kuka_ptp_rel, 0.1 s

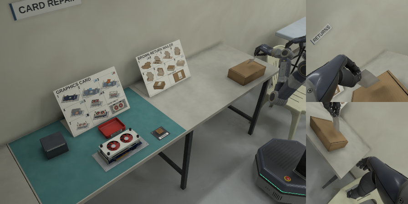R joints 90 75 -83 122 76 -62 7, 416 -270 968, 8 4 -100, 91 40 9, 84, tips 15 -3 125, 21 96 126, 4 96 125, -13 97 122, -28 97 106. L joints 4 22 -45 118 -32 -75 38, 516 44 1005, 61 1 -79, -79 0 -61, 0, tips 16 -41 123, 21 -52 125, 4 -52 125, -12 -47 121, -28 -49 109. Torso joints 548. Base. Camera -463 1709 1988, 63 -45 -63, -59 -81 0

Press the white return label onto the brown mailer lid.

R: PTP_REL {A1 -6.94, A2 0.87, A3 0.42, A4 -4.85, A5 2.52, A6 -0.65, A7 -4.15}
R: GRIP(83.2)
L: PTP_REL {A1 0.42, A2 -2.56, A3 -0.87, A4 -0.75, A5 -4.56, A6 3.91, A7 2.21}
